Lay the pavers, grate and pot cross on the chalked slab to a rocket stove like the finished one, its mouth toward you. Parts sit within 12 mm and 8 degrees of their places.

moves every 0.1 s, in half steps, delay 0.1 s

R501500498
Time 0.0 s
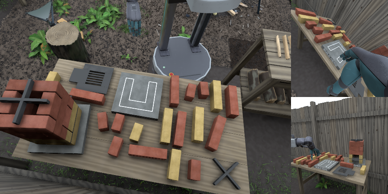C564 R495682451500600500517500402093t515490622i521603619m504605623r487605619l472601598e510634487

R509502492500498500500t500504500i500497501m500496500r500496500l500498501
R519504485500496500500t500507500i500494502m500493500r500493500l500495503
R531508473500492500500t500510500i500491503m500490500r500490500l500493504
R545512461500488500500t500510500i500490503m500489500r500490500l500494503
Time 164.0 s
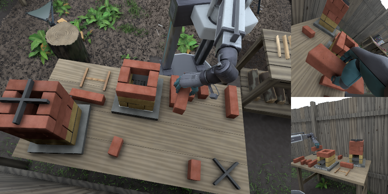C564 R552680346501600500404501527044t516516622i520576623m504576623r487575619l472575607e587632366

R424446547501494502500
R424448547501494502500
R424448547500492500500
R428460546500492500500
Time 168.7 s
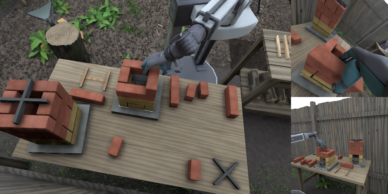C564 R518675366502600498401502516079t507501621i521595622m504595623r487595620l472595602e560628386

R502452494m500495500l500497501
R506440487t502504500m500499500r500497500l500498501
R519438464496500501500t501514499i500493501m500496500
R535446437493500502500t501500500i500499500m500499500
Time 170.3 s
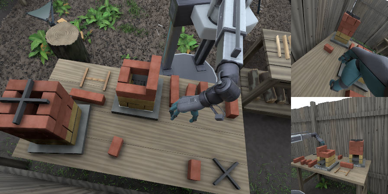C564 R549679308496597476401500517069t515506622i521589623m504589623r487591620l472590604e585632344

R545546417489500501500
R545544415489500503500
R545546415489500503500
R545546415489500501500
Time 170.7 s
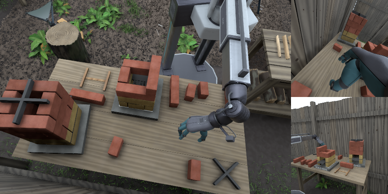C564 R559689288494595469401500517069t515506622i521589623m504589623r487591620l472590604e593642329

R542550418489500501500
R541556422491500502500
R538566428491500502500
R535574435491500502500
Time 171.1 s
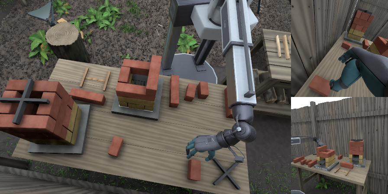C564 R568701270493592462402499517069t515506622i521589623m504589623r487591620l472590604e602653314

R525574455
R517572471496500499500
R506556485
R501538496
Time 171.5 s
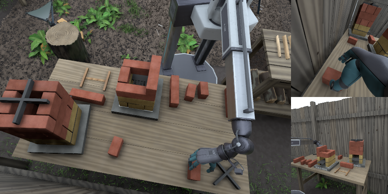C564 R573717261493591459402500518069t515506622i521589623m504589623r487591620l472590604e607668305

R500520500
R500506500
hold
hold
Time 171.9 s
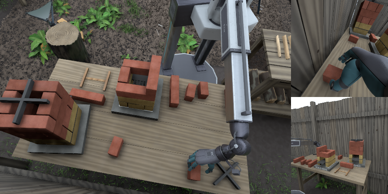C564 R573721261493591459402500518069t515506622i521589623m504589623r487591620l472590604e607673305

hold
hold
R498498501
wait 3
R501524502499500502500t500503500i500497500m500496500r500498500l500497501
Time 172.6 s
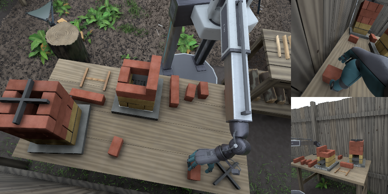C564 R573721261493591459402500518069t515506622i521589623m504589623r487591620l472590604e607673305

R501546504t500505500i500495500m500495500r500496500l500496501
R499548502i500495500m500495500
R500542500t500503500i500494500m500495500r500496500
R500534500t500502500i500494500m500495500r500496500l500501500
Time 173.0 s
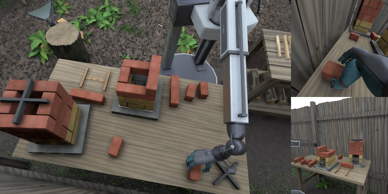C564 R573729262492591458402499518059t515510622i521584623m504584623r487587620l472586605e607679305

R500524500t500502500i500494500m500495500r500496500
R500516500t500502500i500494500m500495500r500496500
R500510500t500503500i500495500m500495500r500496500l500497501
Rt500503500i501500500m500495500r500495500l500496501
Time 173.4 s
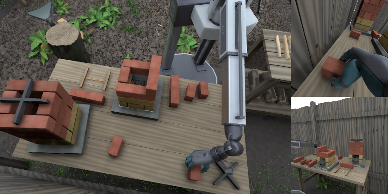C564 R573734262492591458402499518051t515513622i521578623m504578623r488582620l472587605e607685305

Rt500504500i500501500m500501500r500495500l500496501
Rm500501500r500495500l500496501
Rt500504499i500496500m500497499r500493500l500495501
Rt501513497i500491499m500492498r500497499l500493501
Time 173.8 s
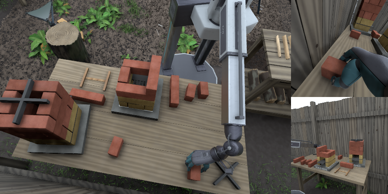C564 R573735262492591458402499518049t515515622i521579623m504579623r487578620l472582606e607685305

Rt501523494i500486498m500490498r500496499l500492501
Rt501525494i499487498r500495499
Rt501526493i499486498m500491498r500496500l500495501
hold
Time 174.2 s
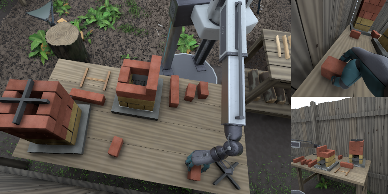C564 R573735262492591458402499517045t516516622i521576623m504576622r487575619l472575607e607685305

Rl501497500
R498498499r501496499l501500500
R498486499
R498470499l501498500
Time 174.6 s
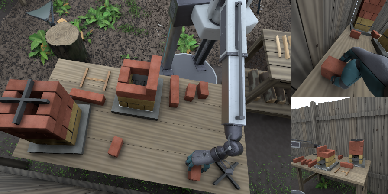C564 R573735262492591459402499518045t516516622i520575623m504575622r487575619l472575608e607685305

R499450504500498500500t500526493r500497500l501499500
R495428509
R488412519500494500500l501498500
R483404530500488500500
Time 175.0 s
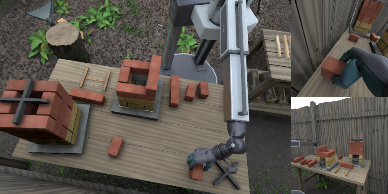C564 R572723263493591459401499516045t516516622i520575623m504575622r487575620l472575608e607677307

R475404543500484500500
R469410551500482500500
R465416557500480500500t499527493r501496499l500498500
R464422560500480500500
